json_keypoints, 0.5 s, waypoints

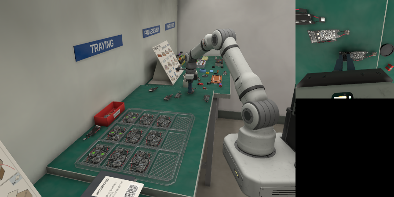R 250 -609 899, 0 1 -100, -29 -96 -1, 12. Base. Camera 490 873 1410, 3 -93 -35, -100 -2 -3
{"arm": {"points": [249.7, -610.0, 1018.9, 254.2, -593.8, 899.0, 244.9, -624.2, 898.8]}, "base": [0.0, 0.0, 0.000]}

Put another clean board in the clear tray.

{"arm": {"points": [273.1, -532.2, 1047.0, 272.2, -517.1, 927.1, 273.3, -545.9, 926.9]}, "base": [0.3, 0.0, -0.001]}
